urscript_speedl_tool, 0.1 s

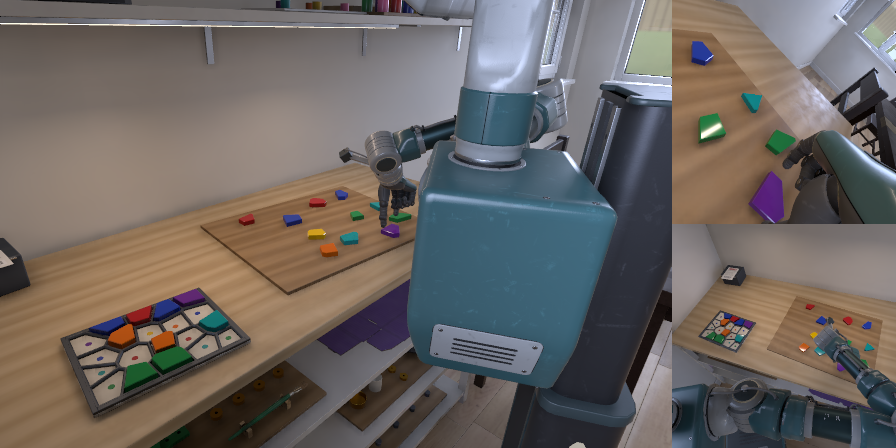R 148 447 1010, 1 100 1, 50 -1 86, 42, tips 15 8 124, 15 85 126, 7 44 74, -10 40 66, -22 39 60. Base. Camera 503, 1 42 91, 100 -2 0

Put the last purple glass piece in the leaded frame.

speedl(in_tool([0.000, 0.000, 0.000, 0.00, 0.00, 0.00]), a=5)
rq_move(144)
set_thumb([0.000, 0.000, 0.000])
set_index([0.000, 0.000, 0.000])
set_middle([0.000, 0.000, 0.000])
set_ring([0.000, 0.000, 0.000])
set_little([0.000, 0.000, 0.000])
set_base([0.000, 0.000, 0.00])
